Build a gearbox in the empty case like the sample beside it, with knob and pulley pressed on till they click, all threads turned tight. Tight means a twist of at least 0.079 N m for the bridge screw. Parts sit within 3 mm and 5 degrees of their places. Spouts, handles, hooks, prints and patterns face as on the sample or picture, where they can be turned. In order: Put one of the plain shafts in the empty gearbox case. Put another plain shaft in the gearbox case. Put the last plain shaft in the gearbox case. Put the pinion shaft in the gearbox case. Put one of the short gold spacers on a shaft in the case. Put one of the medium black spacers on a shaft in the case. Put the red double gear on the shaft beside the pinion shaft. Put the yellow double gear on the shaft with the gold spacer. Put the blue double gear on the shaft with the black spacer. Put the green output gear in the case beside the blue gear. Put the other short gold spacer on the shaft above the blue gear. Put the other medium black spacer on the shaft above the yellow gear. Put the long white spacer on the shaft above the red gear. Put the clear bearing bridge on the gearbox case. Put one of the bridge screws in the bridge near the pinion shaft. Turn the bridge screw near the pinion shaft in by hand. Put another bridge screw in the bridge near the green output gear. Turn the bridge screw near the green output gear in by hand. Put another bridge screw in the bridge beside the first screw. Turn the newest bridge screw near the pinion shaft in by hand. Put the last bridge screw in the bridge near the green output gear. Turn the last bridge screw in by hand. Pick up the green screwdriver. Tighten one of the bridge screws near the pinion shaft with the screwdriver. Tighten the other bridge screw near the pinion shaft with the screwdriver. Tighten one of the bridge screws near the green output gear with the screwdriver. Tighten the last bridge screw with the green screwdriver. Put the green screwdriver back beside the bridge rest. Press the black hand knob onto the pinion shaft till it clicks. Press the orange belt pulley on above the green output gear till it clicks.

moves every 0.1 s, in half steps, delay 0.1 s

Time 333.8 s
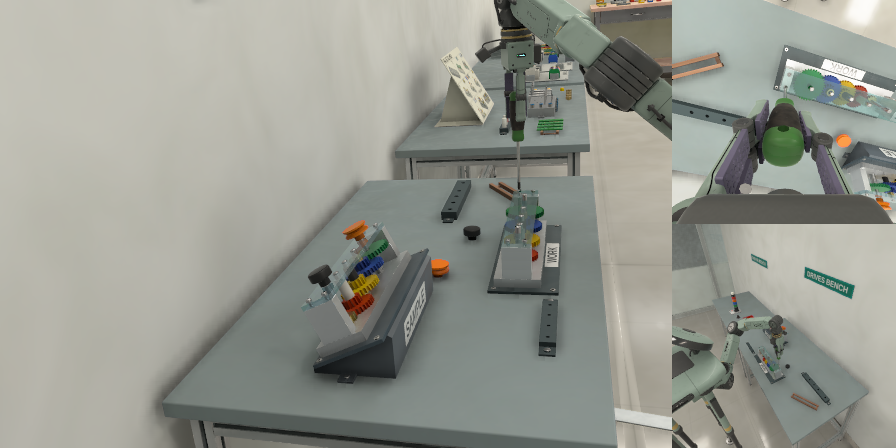C519 R589577623500600500507500400033e614552543

R496502501500428500500e496504501
R500506502500458502500e492510501
R500510500500492502500
R500508498500526500500
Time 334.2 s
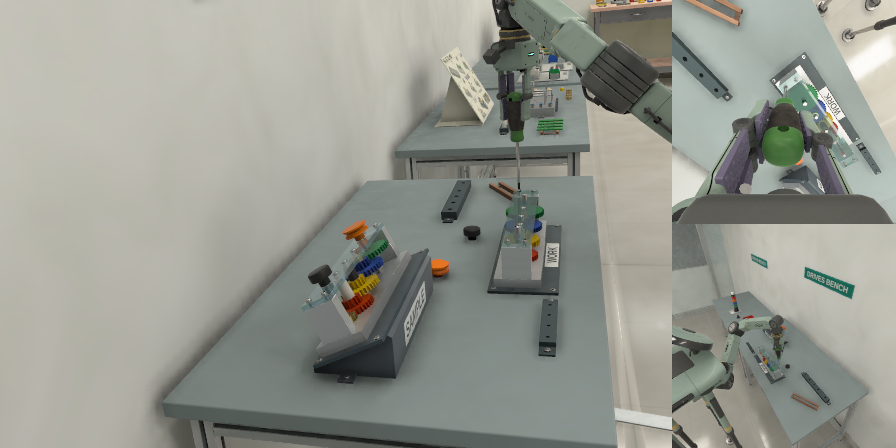C519 R589578623500600500558500418033e612553544

R500504498500558500500
R502504498500586500500e477530502
R502504498500606500500e477532504
R503504496500614500500e486524500
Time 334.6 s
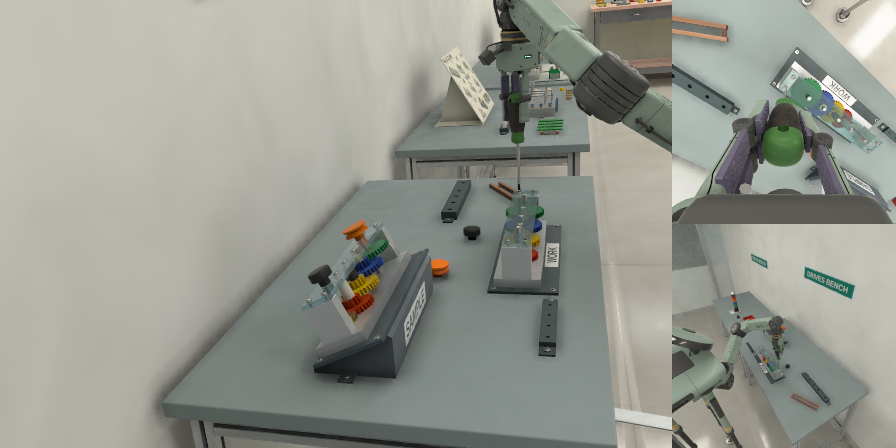C519 R589578623500600500524500403033e608558544

R503504494500616500500e497512495
R501504494500618500500e501504492
R499504494500616498500e501502492
R497504495500618498500e501502494
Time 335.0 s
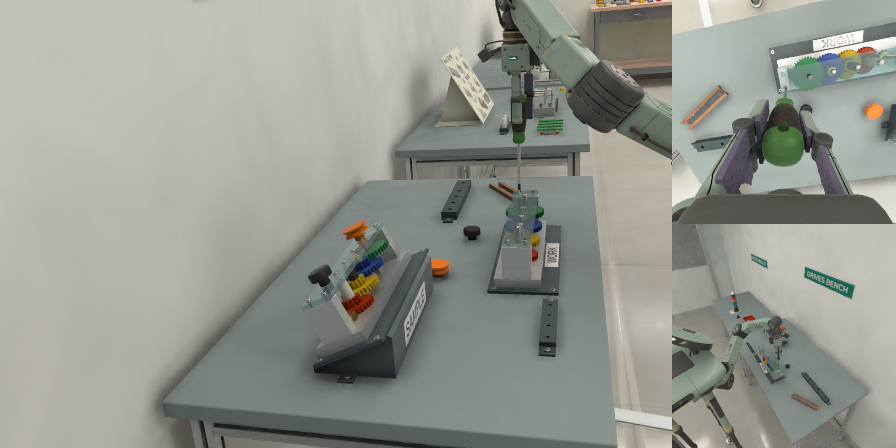C519 R590578622499600500443500418033e607560544

R499504496500616500500e503502494
R497504495500614500500e503502494
R497504495500618500500e501502496
R494504497498618500500e500500498
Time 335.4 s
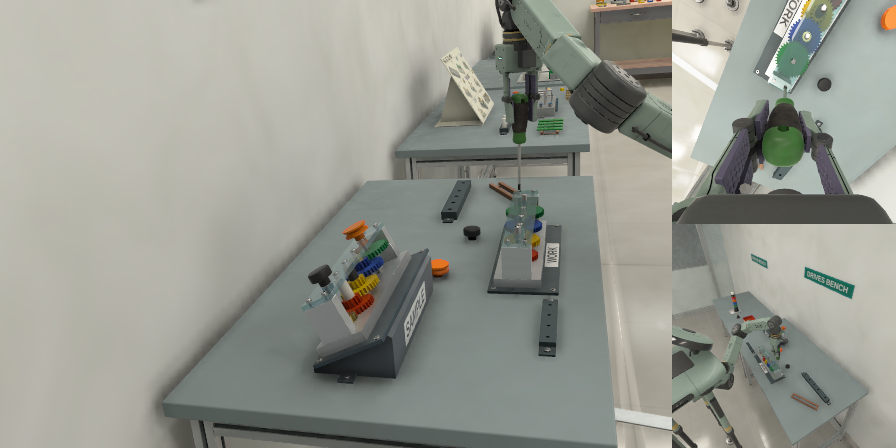C519 R589578621499600500401499489033e607560543

R494504499498616500500e500500498
R494504499498616500500e500500500
R494504499500616500500e500502500
R494504501500616500500e500502500
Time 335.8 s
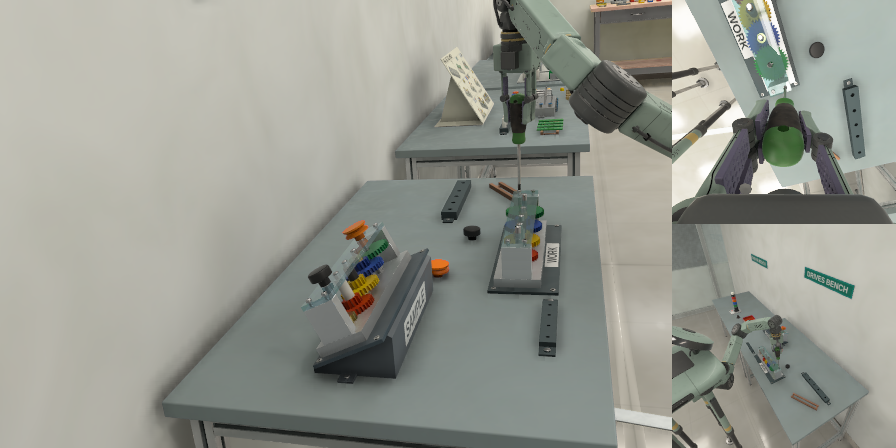C519 R588578620500600500427500568033e607560543

R493504503498616500500e498500502
R495504503498616500500e497500504
R495504503500616500500e500500502
R497504504500616500500e500500502
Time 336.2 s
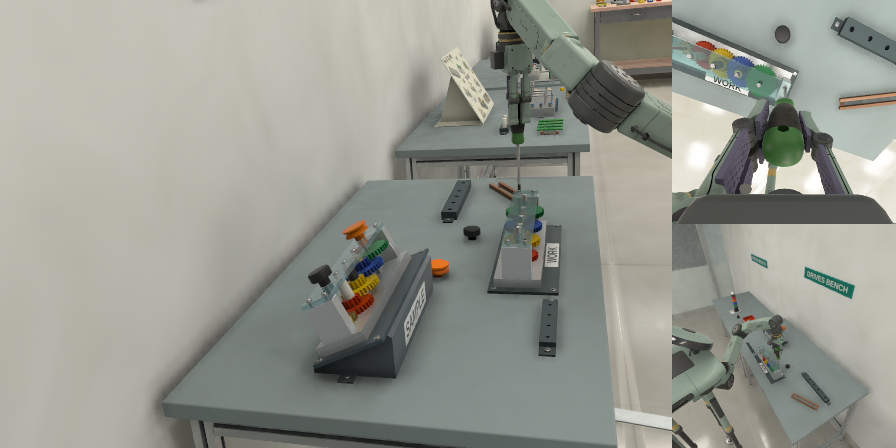C519 R587579621500600500504500600033e607560544

R497504506500614500500e497500504
R499504504500596500500e498502502
R499504504500576500500e498502502
R500504502500546502500
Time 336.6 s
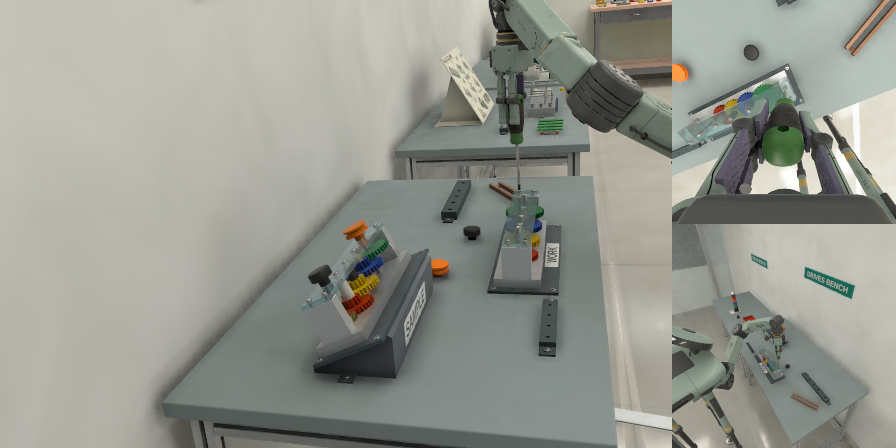C519 R587579622500600500573500568033e607560545

hold
hold
R498498500e507492497
R498494500500496500500e511486498
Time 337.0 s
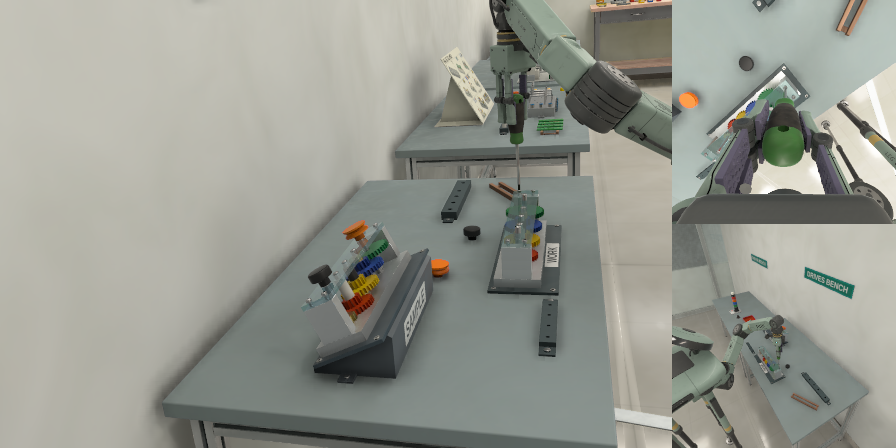C519 R587579622500600500585500552033e606561545

R500492498500472502500e517478495
R501496496500444502500e526470490
R501498496500416500500
R501500496500394500500e526472490
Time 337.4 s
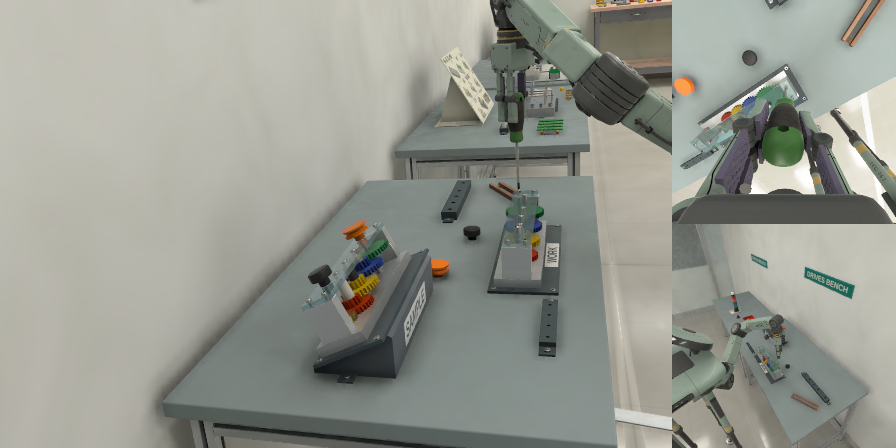C519 R587578622500600500573500569033e610556544

R501498494502386500500e516486491
R503500494502388500500e505496493
R505500497500384500500e503500496
R505500497500384500500e500500498
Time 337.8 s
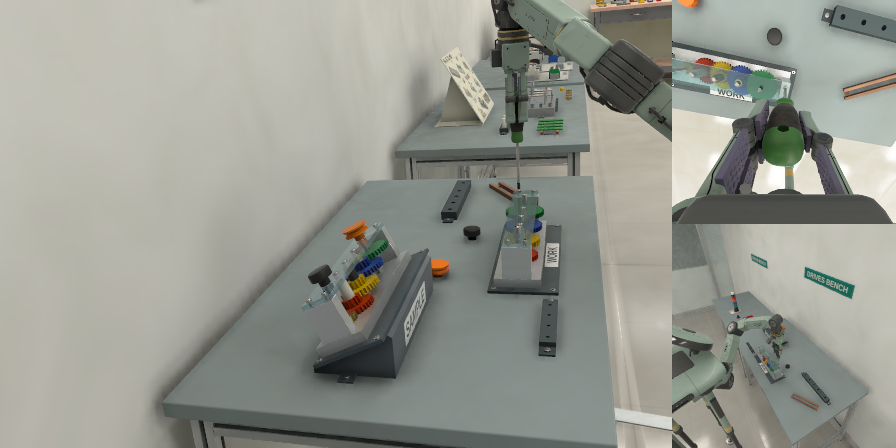C519 R587578621500600500500500600033e614552542

R504500499500386500500e502500498
R504498499500388500500e500500498
R506500501500386500500e500500500
R506500501500386500500e500500500
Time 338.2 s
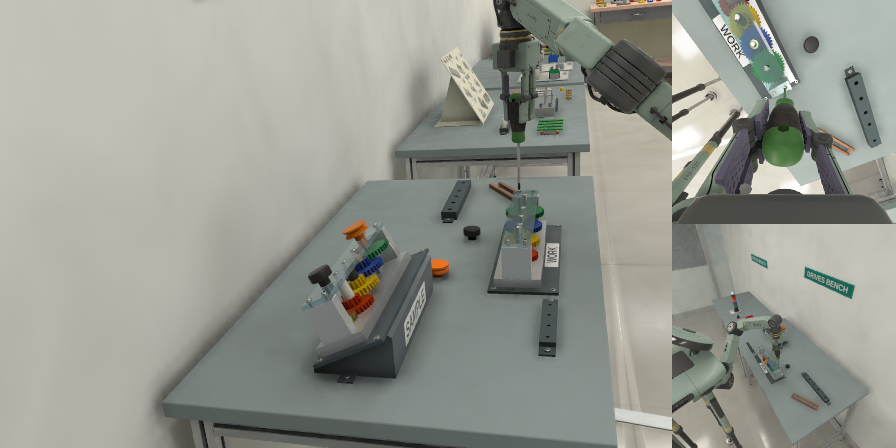C519 R588578620500600500424500565033e614552541

R506500503500386500500e500500500
R504498503500386500500e498500502
R503500505500384500500e497502504
R503500505500386500500e495504503
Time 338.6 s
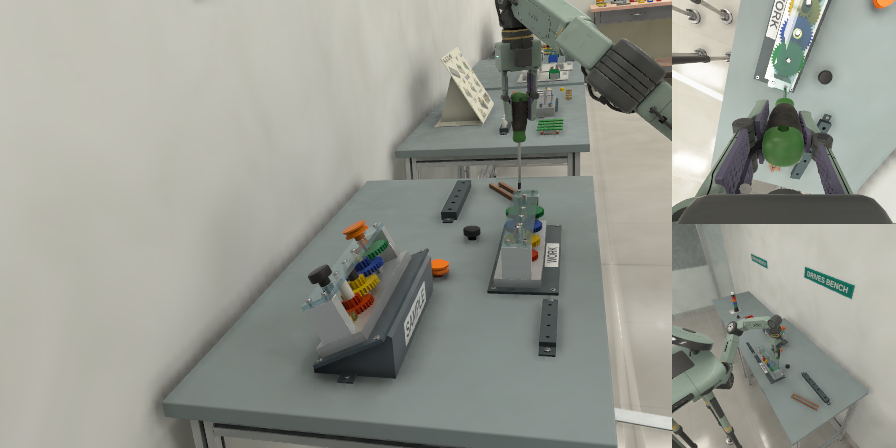C519 R589578621500600500401500486033e614552541

R501500506500386500500e500498502
R499498506500386500500e502494502
R499500504500386502500e502498502
R497500504500386502500e497502504
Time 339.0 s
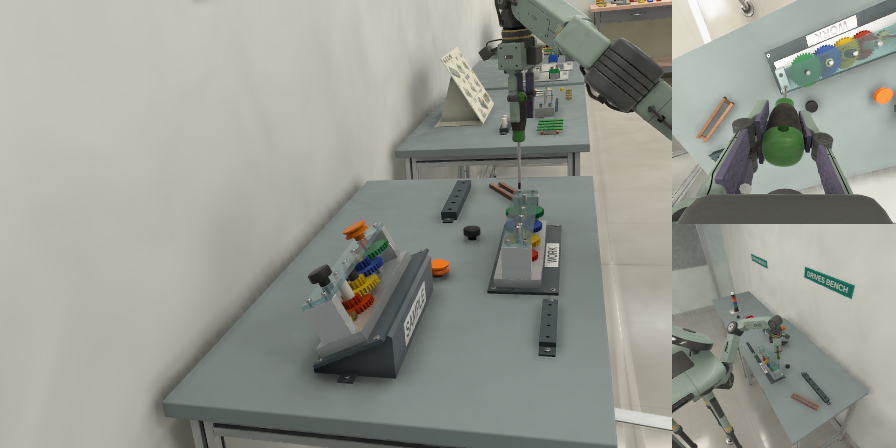C519 R590578622500600500446500416033e614552542

R497500504500384500500e495504503
R497500504502390500500e493506505
R495500503500406500500e498500502
R496500501500428500500e493504503
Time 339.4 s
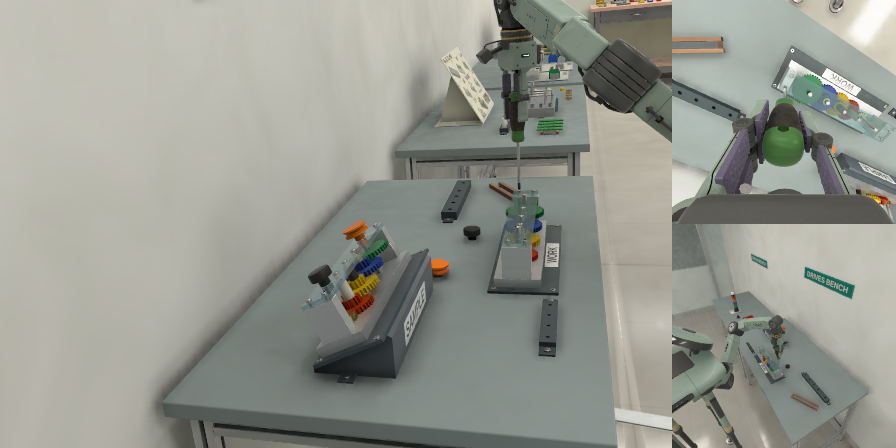C519 R589578623500600500527500404033e613553543

R500504502500458500500e492510501
R500512500500486500500
hold
hold
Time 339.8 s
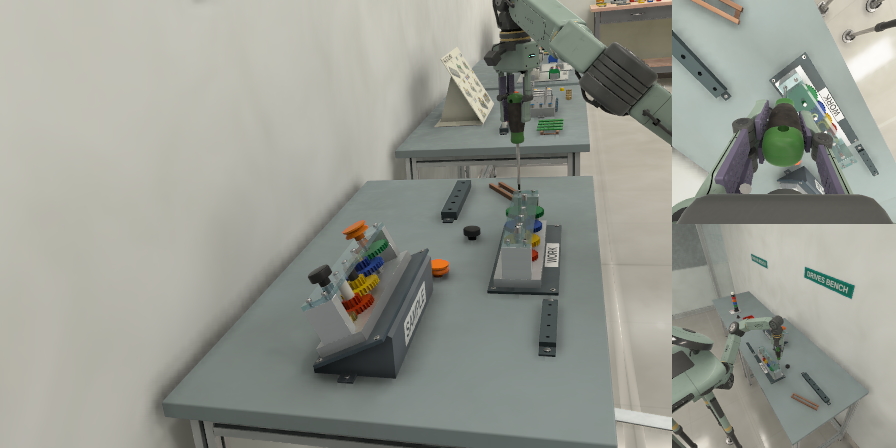C519 R589579623500600500558500419033e612554543

R500506500500500500500
hold
R500506500500504500500
R500506500500528500500
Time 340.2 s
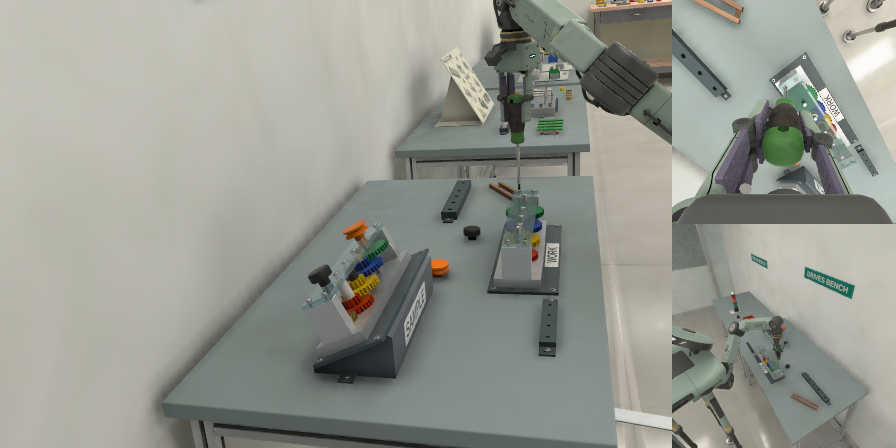C519 R589579623500600500559500419033e612553543

R500506500500558500500
R502506498500588498500
R503506496500606498500e473538504
R503506496500616498500e488522498
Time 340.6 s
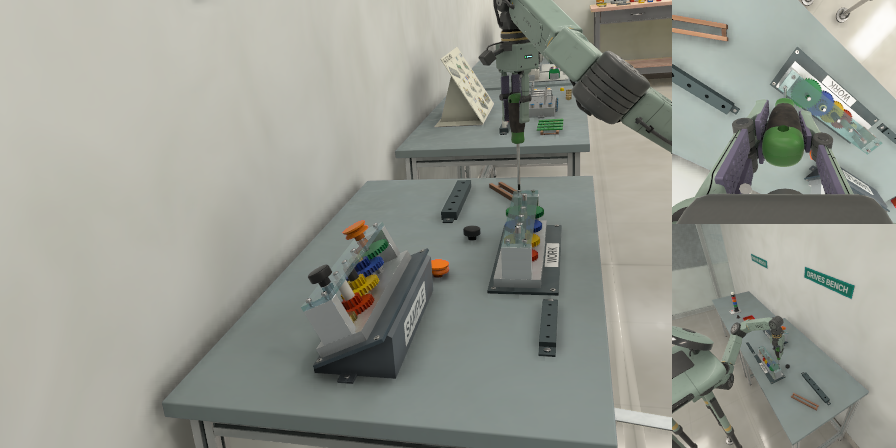C519 R589579623500600500524500403033e608558545

R501506494500616498500e499508494
R501506494500618500500e501504492
R501506494500618500500e501504492
R499506496500618498500e501502494
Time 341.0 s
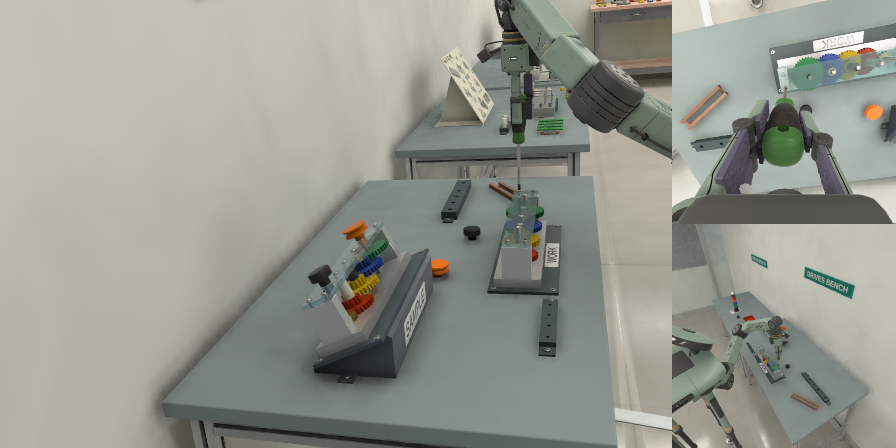C519 R590579622499600500444500417033e607560544

R497506495500618498500e501502494
R497506495500618498500e501502494
R497506495500616500500e501504496
R494506497500618500500e500504498
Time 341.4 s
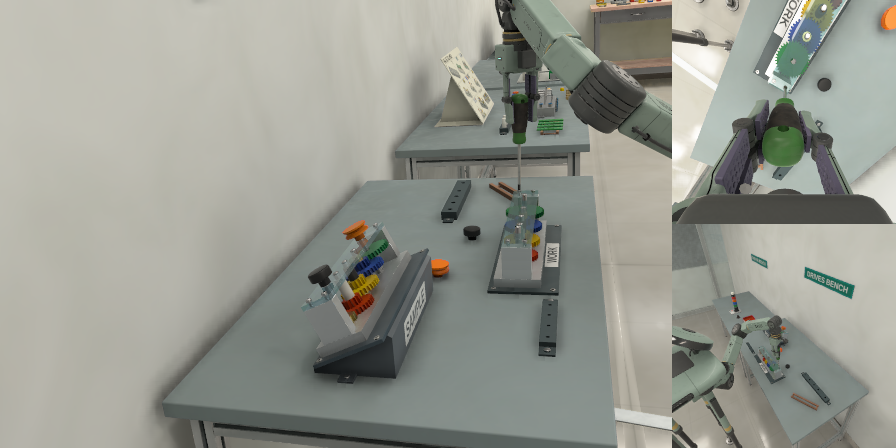C519 R589579621499600500401499488033e607560543

R492506499498620498500e500502500
R492506499498618498500e500500500
R494506499500618500500e498502500
R496506501500616500500e498502500
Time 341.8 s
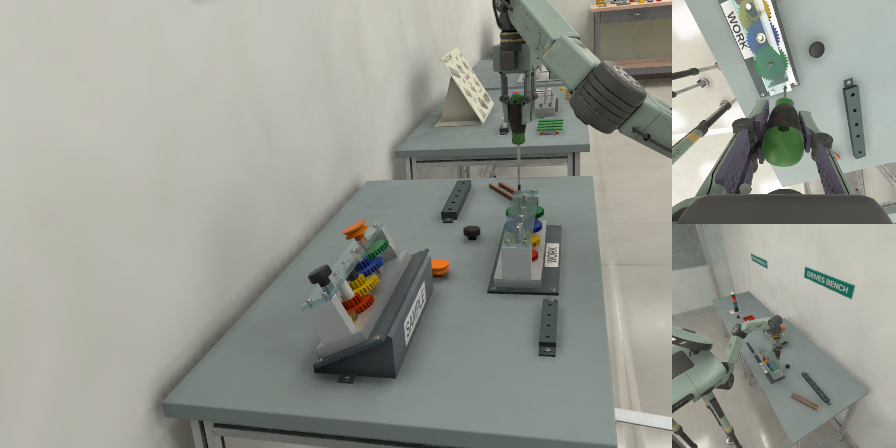C519 R588579620500600500427500568033e607560543

R495506503500616500500e498502502
R495506503498616500500e497502504
R495506503500616500500e497502504
R497506504500614500500e498502502
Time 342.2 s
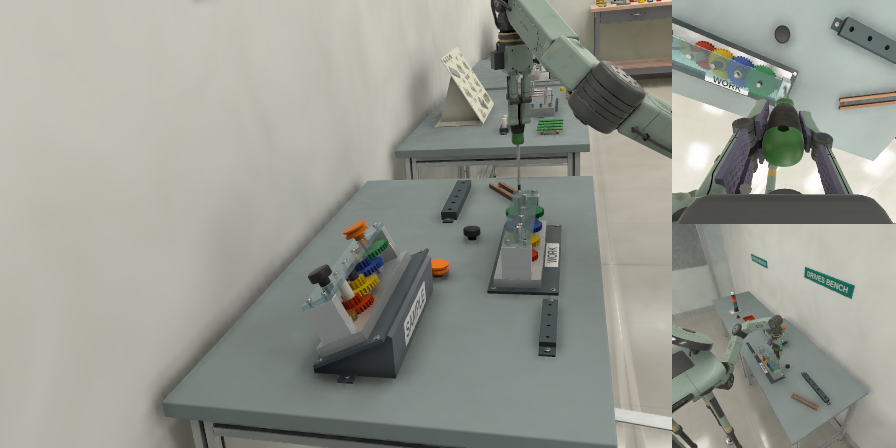C519 R587579621500600500504500600033e607561544

R497506506500614500500e497500504
R499506506500598500500e497500504
R499506504500574500500e498502502
R500506502500544500500
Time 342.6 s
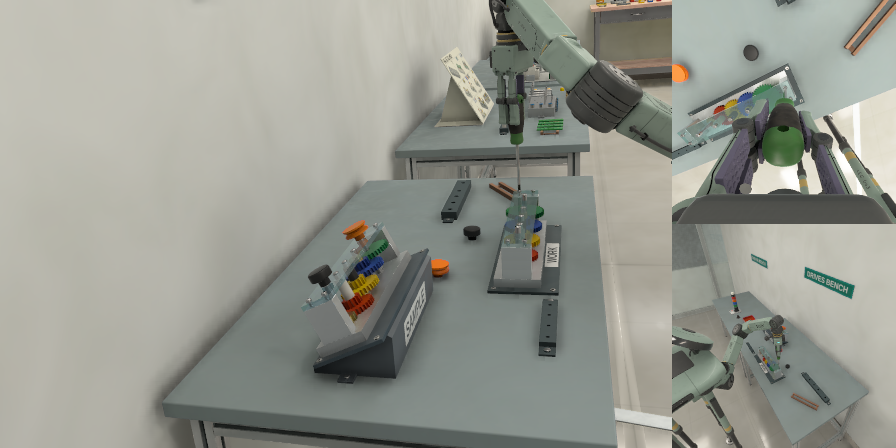C519 R587579622500600500574500568033e606560545

hold
R500506500500504500500
hold
R498504500
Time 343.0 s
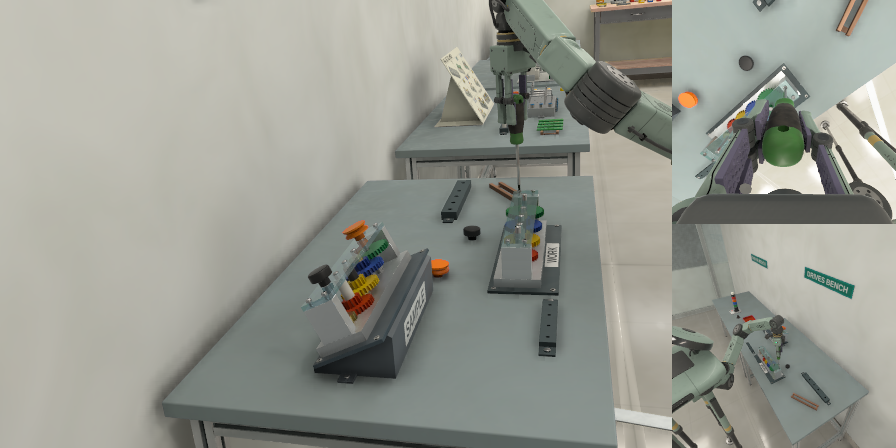C519 R587579622500600500585500553033e606561545

R498498500e507494497
R498492500500498500500e511486498
R500492498500476502500e517478493
R501496496500448502500
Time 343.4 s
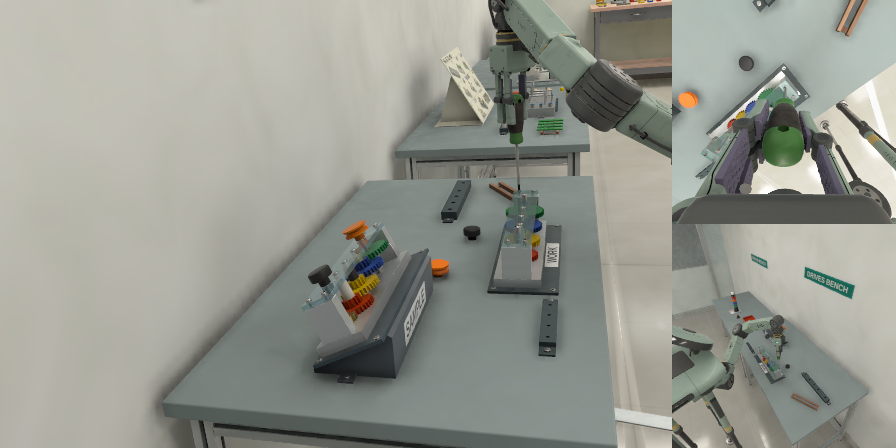C519 R587578622501600500585499553033e607560545

R501500496500422500500
R501500496500406500500e526472488
R501498496500398500500e518484491
R503498494502396500500e507496493
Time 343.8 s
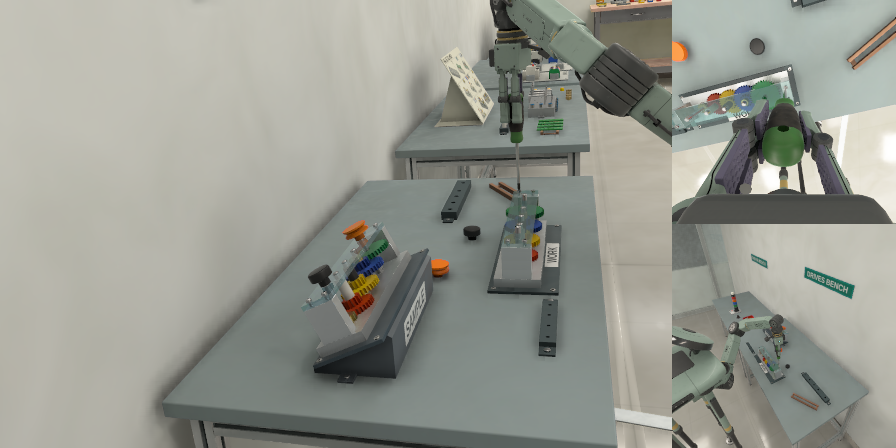C519 R587578621500600500546500589033e612553543

R503500496502396500500e501504494
R503500496500396500500e498504498
R502500498500414500500e500500500
R504500499500434500500
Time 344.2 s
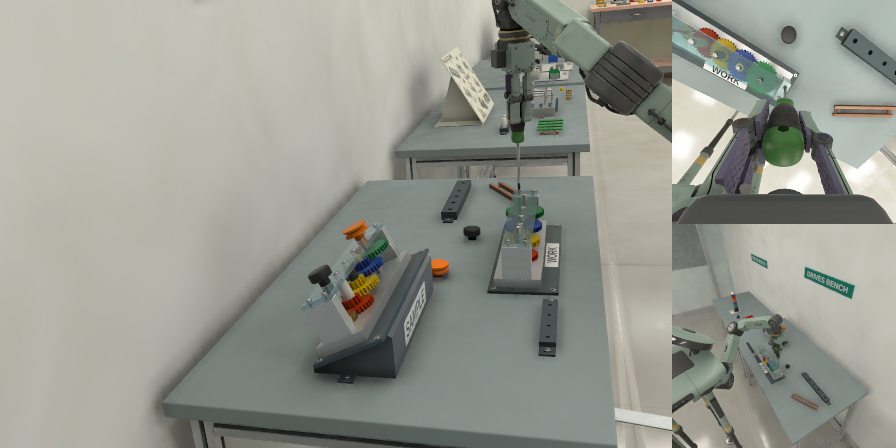C519 R588578620500600500470500595033e613553542

R502506498500462500500
R500510500500486500500
R500508500
hold
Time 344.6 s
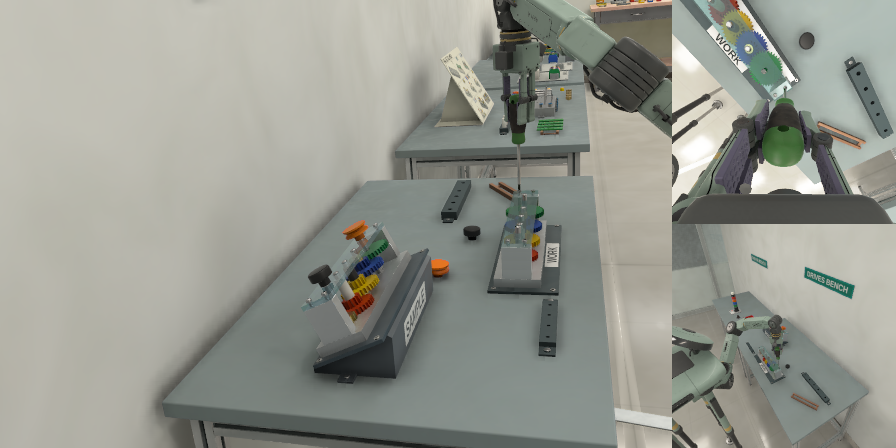C519 R588579620500600500441500581033e615552541

hold
hold
R498504502498530500500
R496504501498562500500
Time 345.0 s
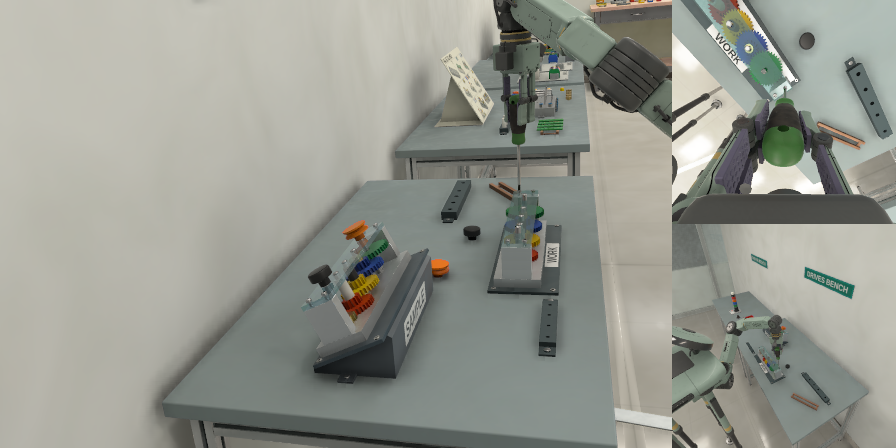C519 R588579620500600501441499581033e615552541

R496504501500590500500
R496504501500608500500e461546512
R495506503500616500500e478526510
R497506506500612500500e491510507
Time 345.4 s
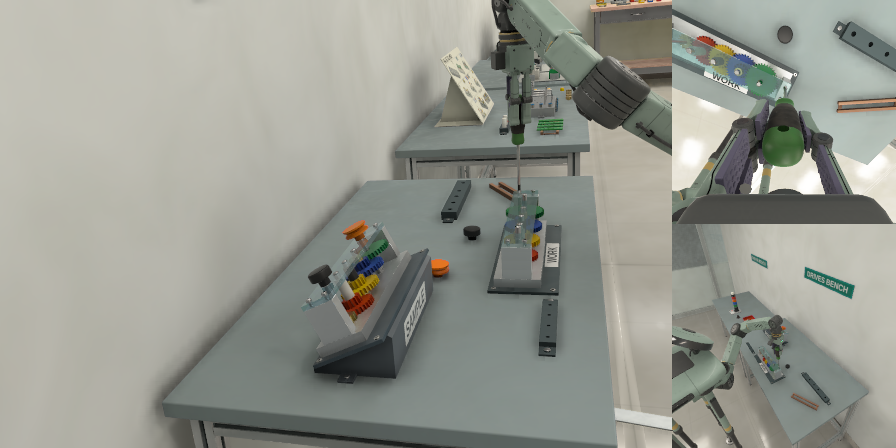C519 R587579621500600500498500600033e608560543

R497506504500600500500e495504505
R497506504500578500500e497502504
R498506502500544500500
hold
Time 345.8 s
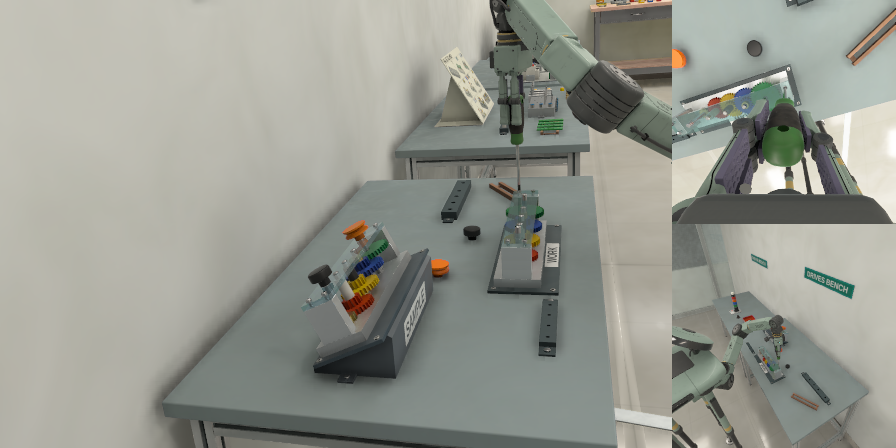C519 R587579621500600501563499578033e607561544

hold
R505494507500492500500
R509486516500476500500
R523486532500448500500
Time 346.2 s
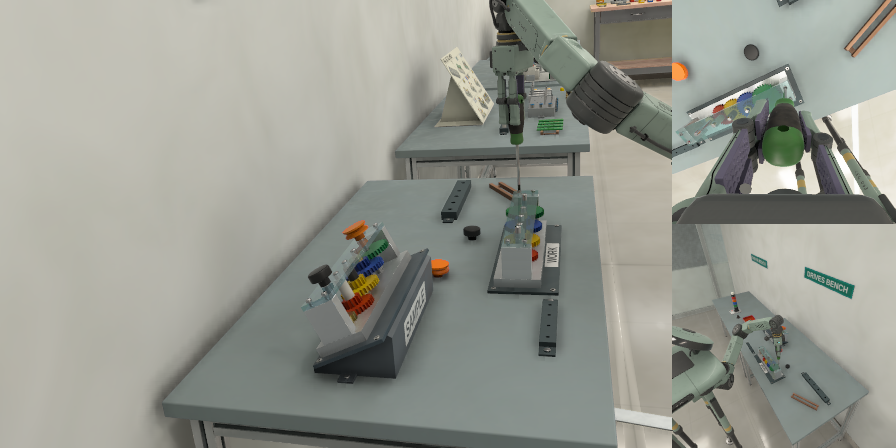C519 R587579622500600500566500575033e607560545

R533492542500422500500
R539498547500410500500e508470526
R538500551502408500500e490492535
R538500551502406500500e485498540
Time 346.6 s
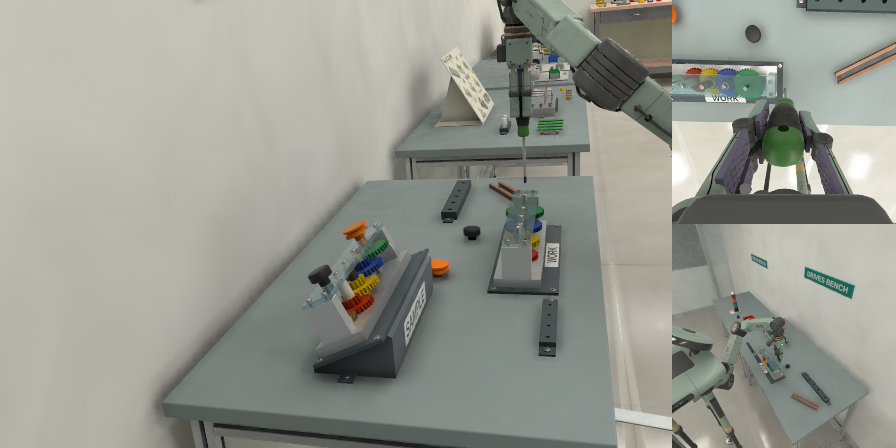C519 R594577630500600500520500598033e610552549

R536500549500408500500e483502542
R536500549500408500500e482504544
R536502549502406498500e485504542
R533506544509412495500e482516525
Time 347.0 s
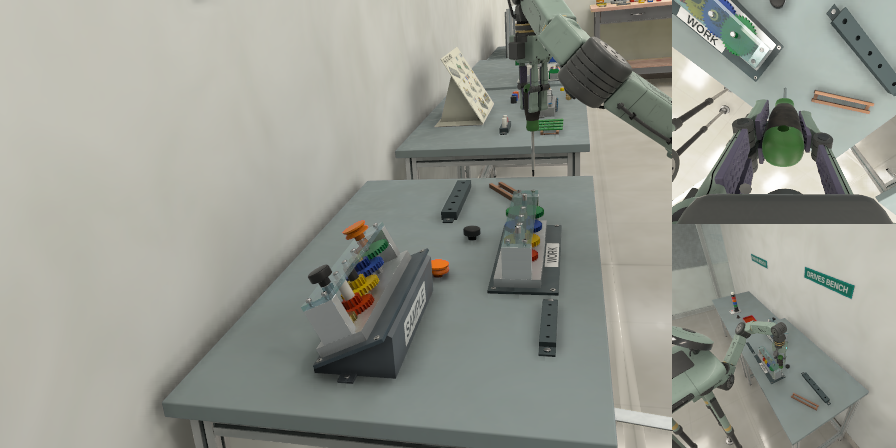C519 R602577641500600500452500588033e607552559

R530508540520416491500e484524501
R525510535537424484500e479548468
R523510532550430480500e482558436
R520510528552438480500e485566433
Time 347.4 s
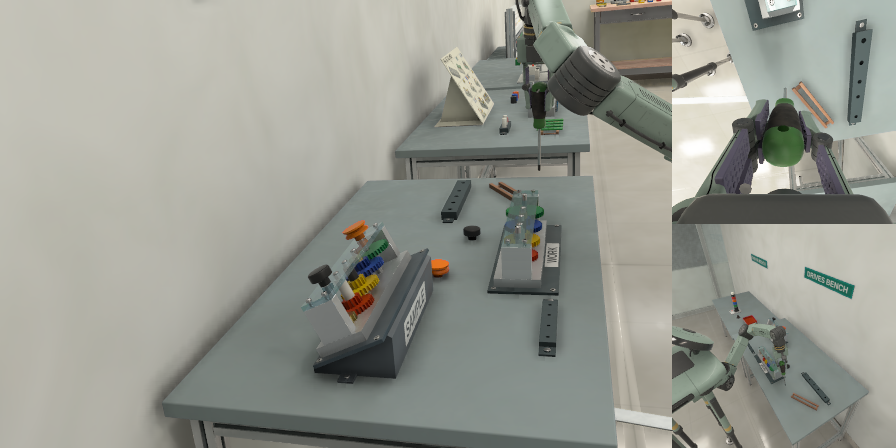C519 R609579650503599515410496543033e603557560

R520514528547446484500e485570445
R523532534528468489500e486550475
R526550537511488496500e489522504
R527568535
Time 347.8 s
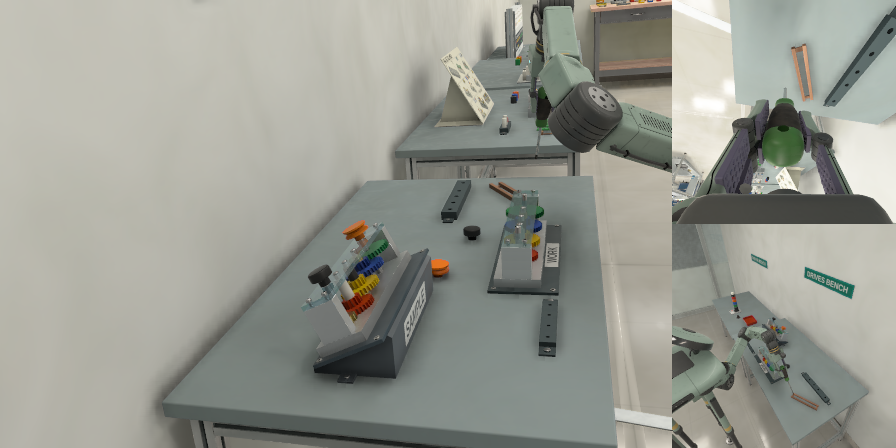C519 R613583657502589546400500506033e600570549

R520578526
R513576516
R512568514
R509548510
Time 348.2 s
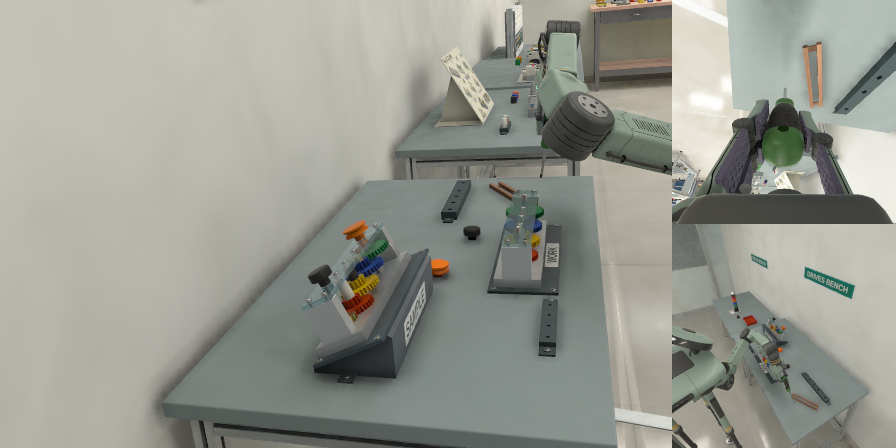C519 R618599663502588547400500505033e597574551

R503530505
R502524498
R502522490
R498526473496500499500
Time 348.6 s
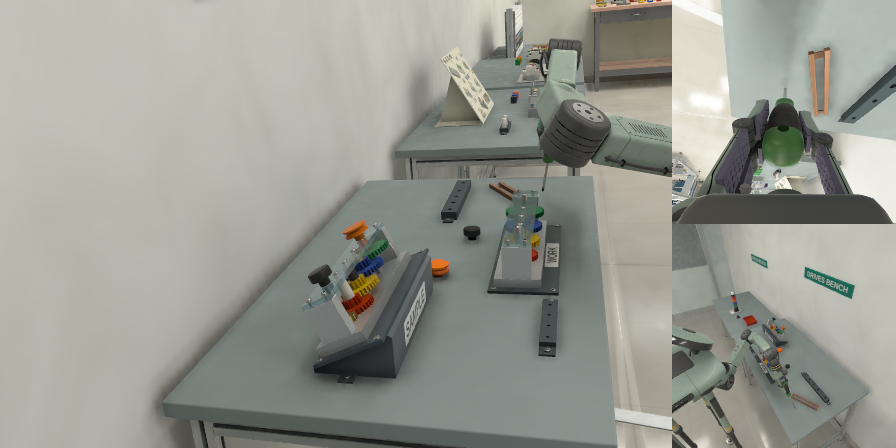C519 R619607665502588547400500505033e596577551

R497532457492500501500
R496544451478500500500
R498546455465500500500
R497546459459500501500
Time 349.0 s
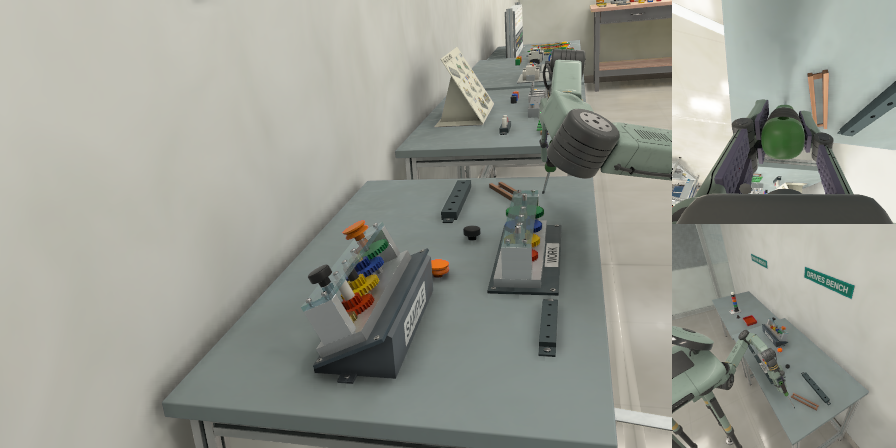C519 R619613657502590543400500505033e598579545

R497550459457502501500
R498552463459500501500
R499554467463500502500
R500554474471500503500
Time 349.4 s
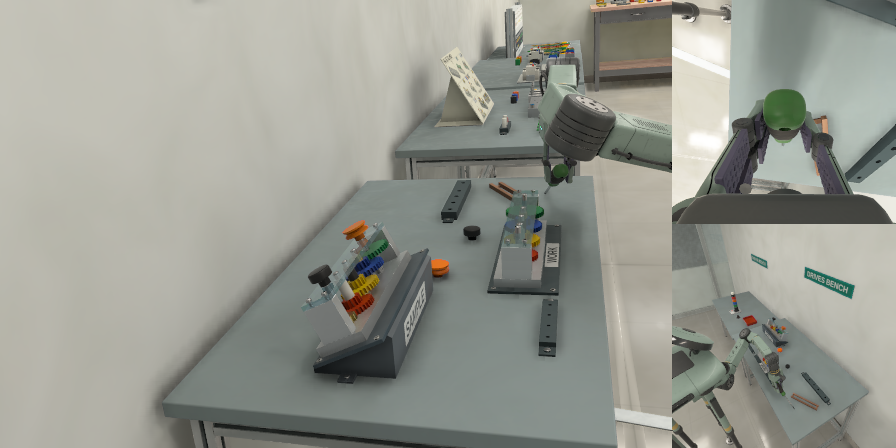C519 R618624648501599516400500505033e598573551

R500554478477500502500
R499550484486500500500
R498544487
R499536492
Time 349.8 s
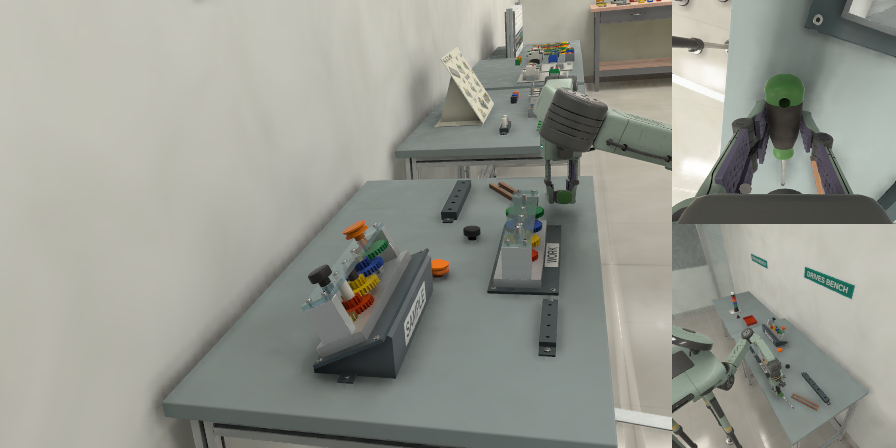C519 R618635644500600501400500505033e597572555

R501530494
R501518496
hold
hold
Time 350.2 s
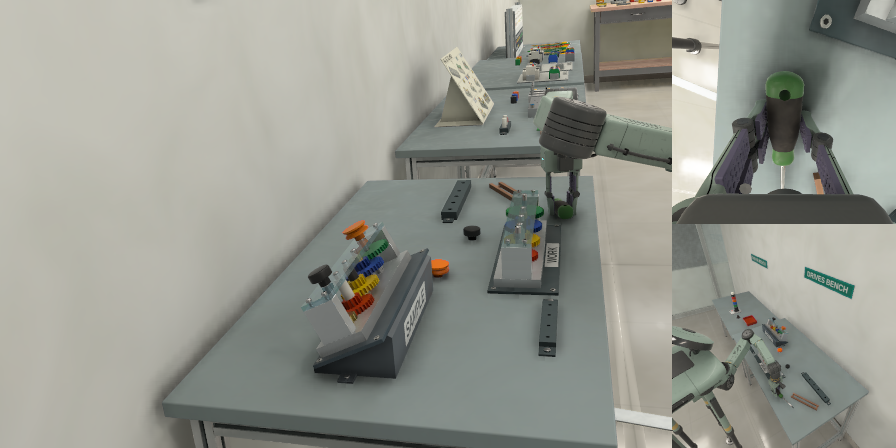C519 R618641643500600502400500504032e596574554

R500500500498500500500
hold
hold
hold
R500500500
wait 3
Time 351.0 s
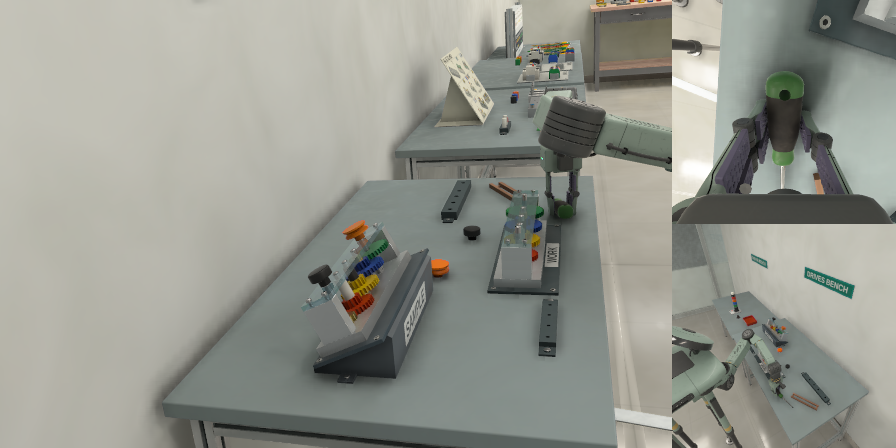C519 R618641643500600501400500505032e596574555

R500500500500500500514
hold
hold
hold
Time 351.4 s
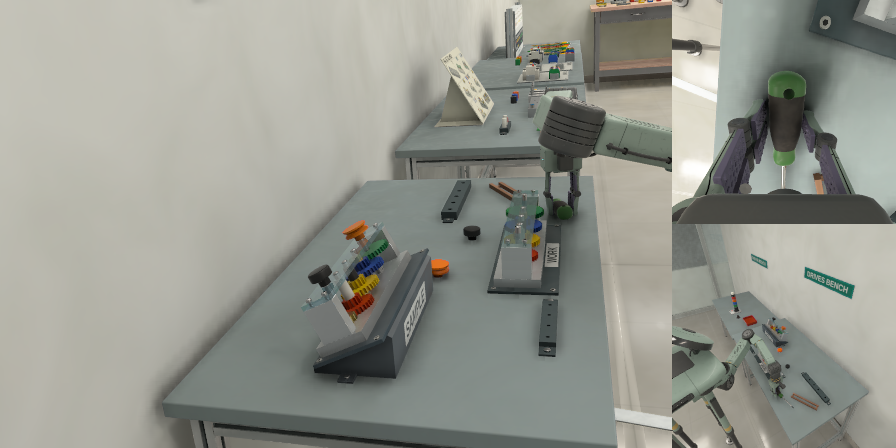C519 R618641642500600501400500504043e596574554

hold
hold
R500484500500500500504
R498464500
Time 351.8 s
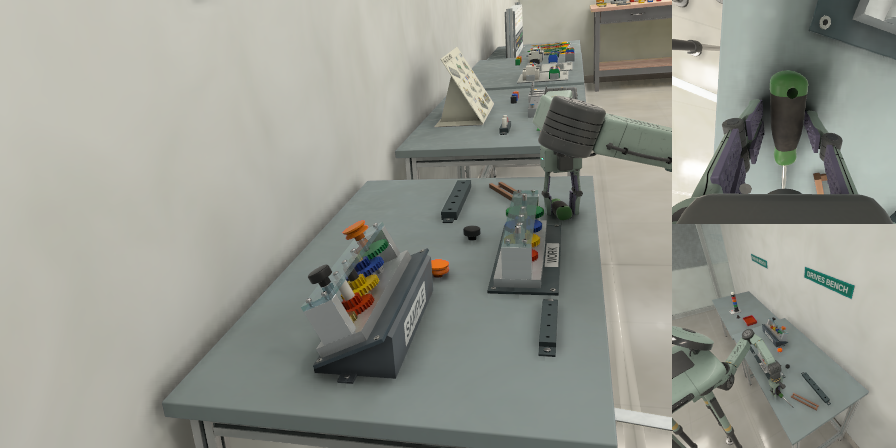C519 R618641642500600500400500505047e596574555

R496440497500502500500e502498498
R491422494500504500500e498510498
R479418490498506500500e501500494
R468422486498508500500e508488489
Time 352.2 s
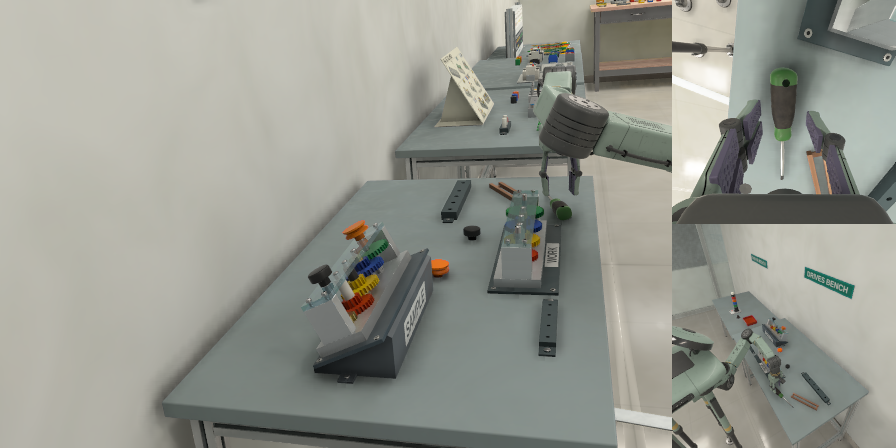C519 R616626642500600501400500507050e597573554

R447436479500510500500e514488478
R428456470500512500500e518490467
R413474461498512500500
R406486458498512502500
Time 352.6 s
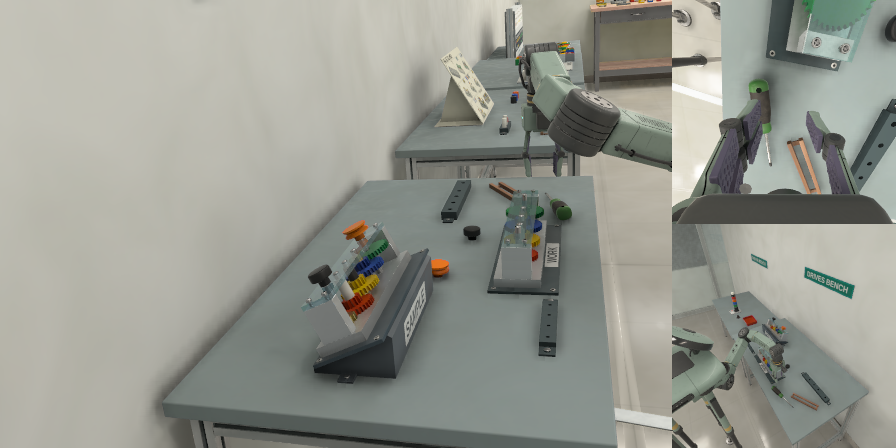C519 R604614636500600501401500515050e599571549

R398496456500514502500
R396500456500512500500
R398504456500512500500e507506481
R400510459500512502500e507502485
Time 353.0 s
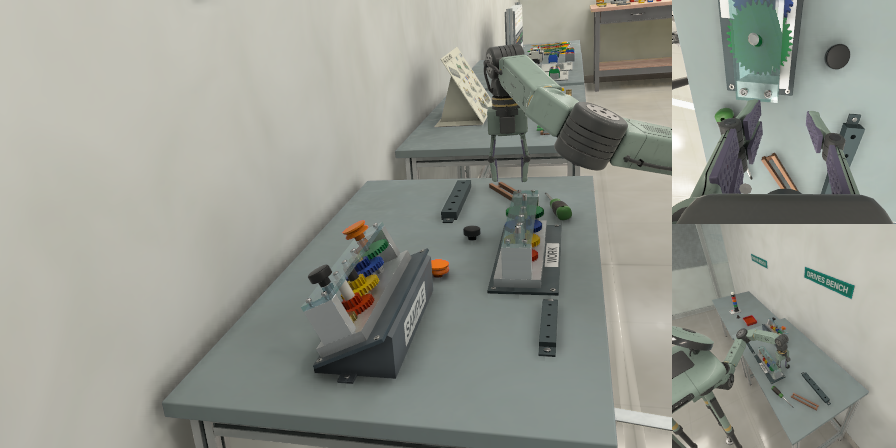C519 R582613627501600500403501524050e600576542

R409524462499510504500e510490488
R423542467500506502500e506498491
R445560476500504502500
R464572486
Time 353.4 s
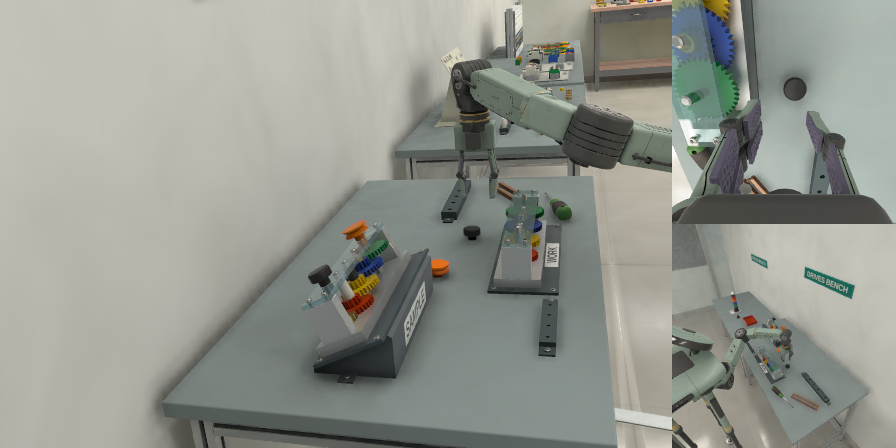C519 R564619619501600500405501530050e602576539

R483564493
R494546497
R500524500
hold
